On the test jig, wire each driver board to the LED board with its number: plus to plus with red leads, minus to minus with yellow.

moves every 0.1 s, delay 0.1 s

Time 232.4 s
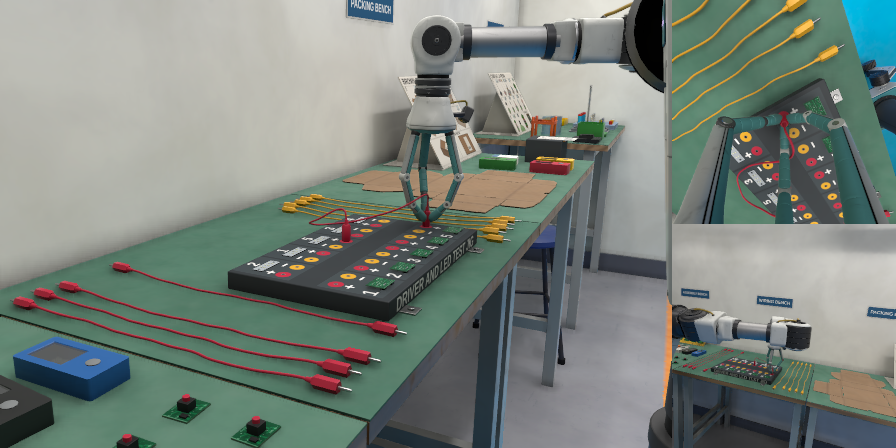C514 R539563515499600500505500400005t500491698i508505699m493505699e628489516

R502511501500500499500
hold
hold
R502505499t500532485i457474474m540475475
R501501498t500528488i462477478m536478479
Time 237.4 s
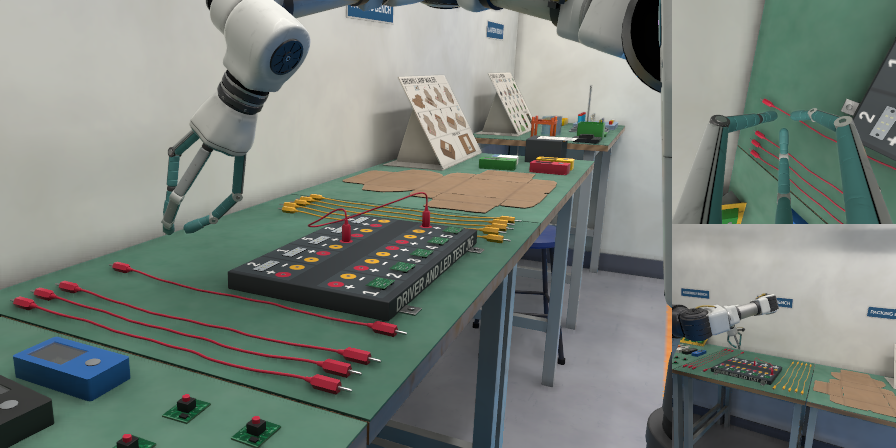C514 R436554457447580528562559448024t500482699i515509699m484509699e537465496

R447510466512489506500e457509460
R451514469511490505500e461511460
R458518477509492504500
R470522486507495503500
R482521494504497503500
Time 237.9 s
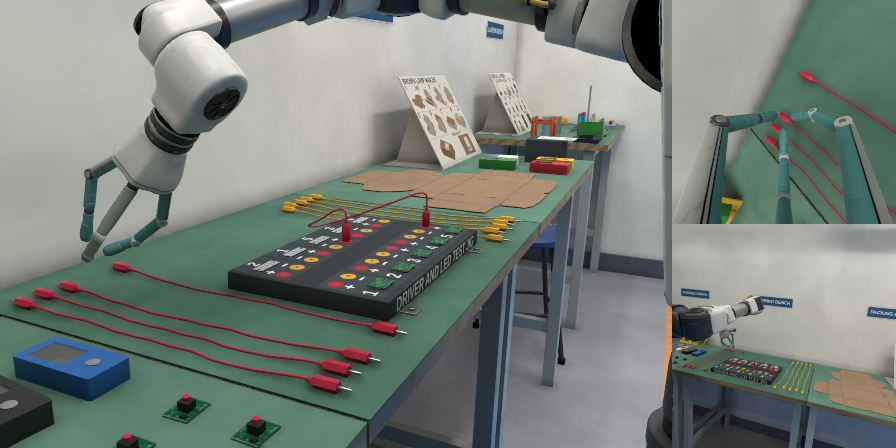C514 R417561447440573532564568465024t500482699i515509699m484509699e520470480

R492516498
R498508500
hold
hold
hold
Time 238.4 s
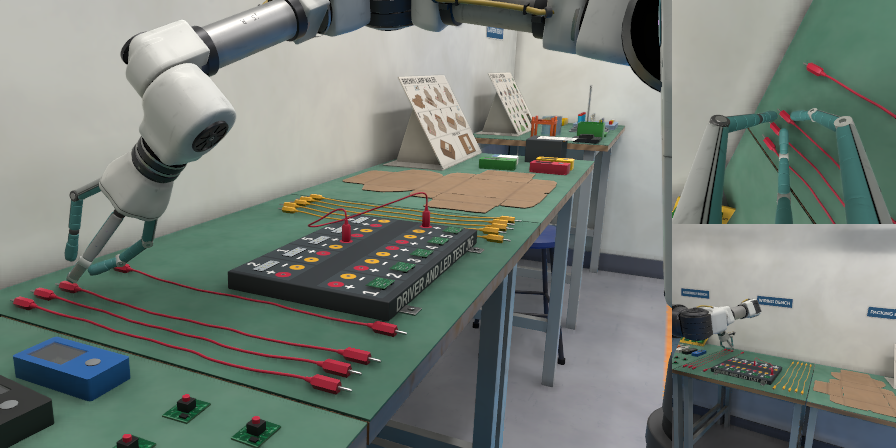C514 R415565447438572532563570466024t500482699i515509699m484509699e518473478

hold
hold
hold
R501500499
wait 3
R494504501
R489509503
R489514503
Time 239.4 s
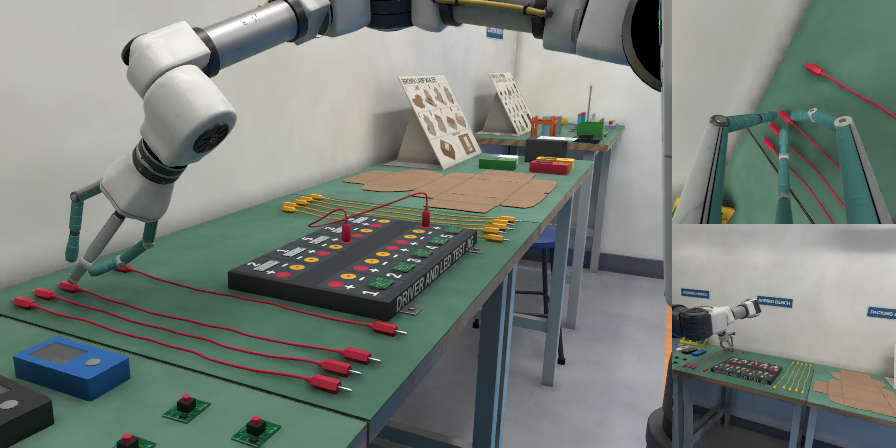C514 R414567448438572532563570466024t500482699i515509699m484509699e518475478

R493514502
R497511500
R499507499t500503500i498499500m502499500
R500505499t500505500i496498500m504498500
R501504499t500505500
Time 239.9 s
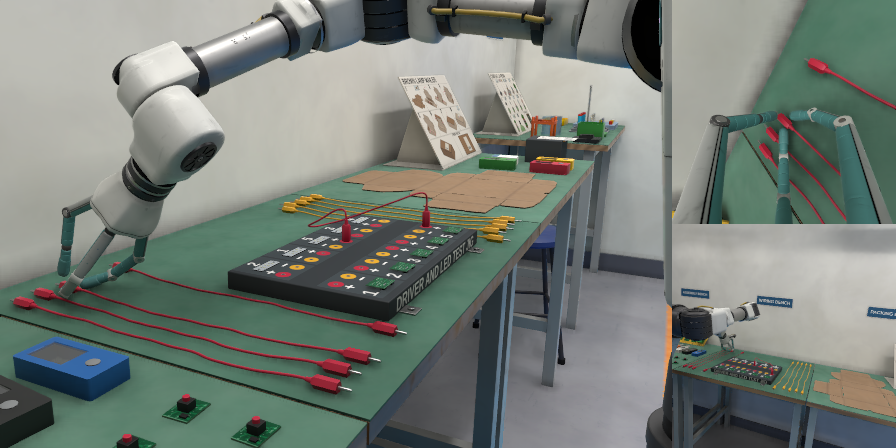C514 R411572448438572532563570466020t500483699i515507699m485507699e516479477

R501504499t500505500i496500501m504500501
Rt500505500i496500501m504501501
Rt500505500i500503501m500503501
R500501500500500499500t500502499i496501499m504501499
R500496500t500506497i491498497m509498497
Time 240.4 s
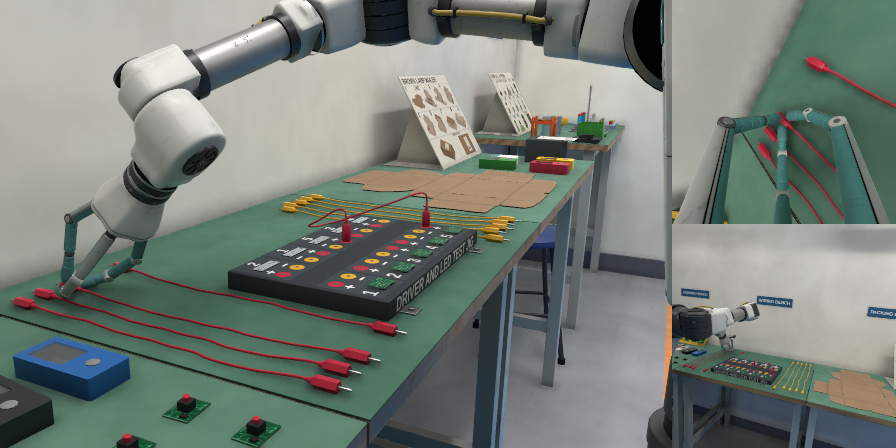C514 R411572448438572532563570467011t500489700i512504699m488504699e516479477

R500490500i490498497m510498497
R500482499t500506498i490497497m510497497
R501478499t500503499i491497497m509497497e503486501
R501480499t500503499i490497496m510497496e502488500
R501484499
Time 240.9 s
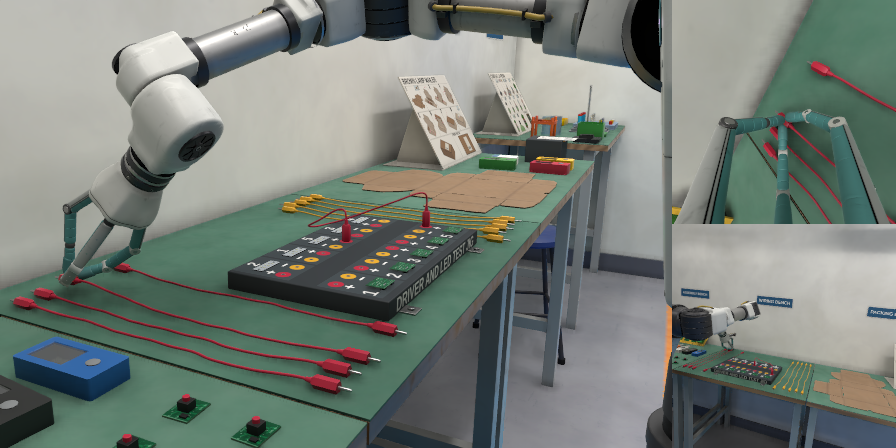C514 R411567449439572532564569466004t500495697i509503699m490503698e517474477

R501491498
hold
Rt500503499m510497497
Rt500504499i489496496m511496496
Ri488496496
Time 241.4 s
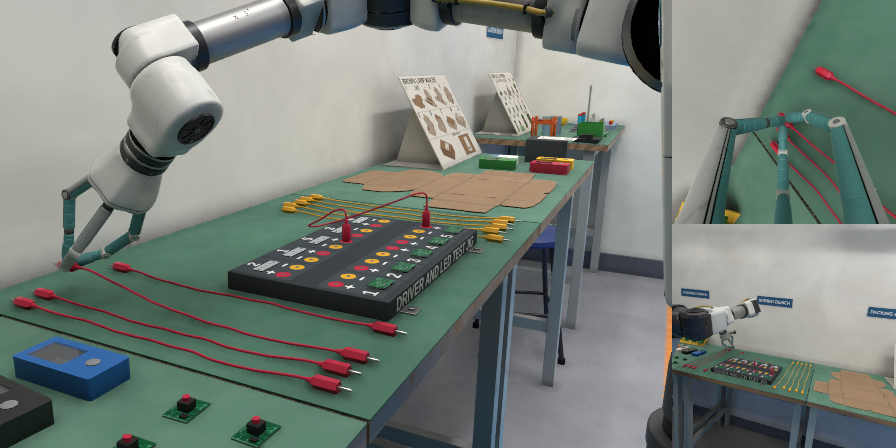C514 R411564448439572532564569466003t500496697i509503698m491503698e518473477

R501496499m512496496
R504485500500500497500
R507472502500499492500
R514459505500498486500i488496495
R521454507500496481500
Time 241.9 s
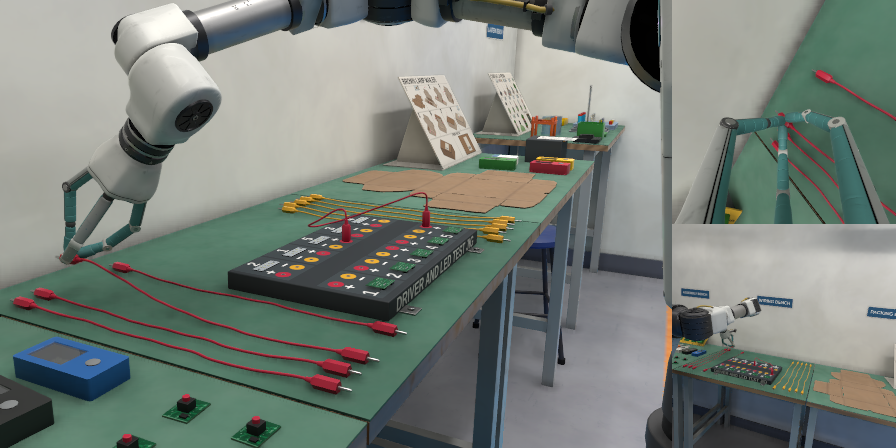C514 R413558449443576532568565467002t500496697i509503698m491503698e520469479

R530457510500496478500
R538465513499495477500
R545477515498495477500
R548486517498495477500
R550493517498495477500
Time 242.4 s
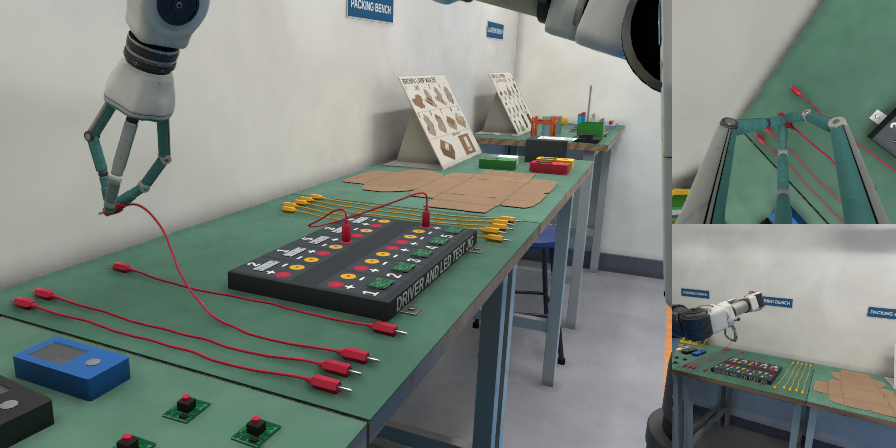C514 R430544455469591527588539471002t500496697i509503698m491503698e527462485

R550496516498495477500
R550498517497495477500
R550498517497495477500
R550499518496495478500
R550499518496495478500
